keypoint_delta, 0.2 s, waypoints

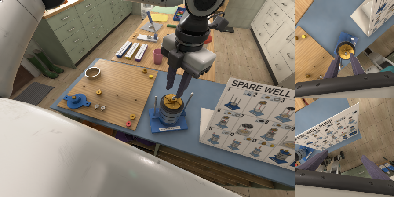R 481 156 40, 0 100 0, 62 0 -78, 128. L 93 309 257, 0 100 1, 59 1 -80, 37. Base. Head 23 54. Camera 1358, 0 81 58, 100 0 0

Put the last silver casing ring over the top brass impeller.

R500500500 L475502520523500465475500530 B500500500 E500500
